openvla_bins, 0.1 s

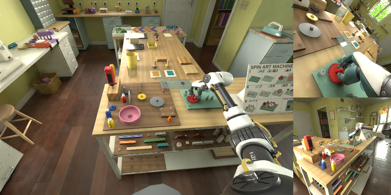R 306 -11 822, 0 70 71, -51 -61 60, 9, tips 15 34 124, 24 58 125, 7 56 125, -10 43 56, -22 42 51. Base. Head -23 42. Camera 617, 0 -73 -69

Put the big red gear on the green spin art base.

128 128 128 128 128 128 0 128 128 128 128 128 128 128 128 128 128 128 128 128 128 128 128 128 128 128 128
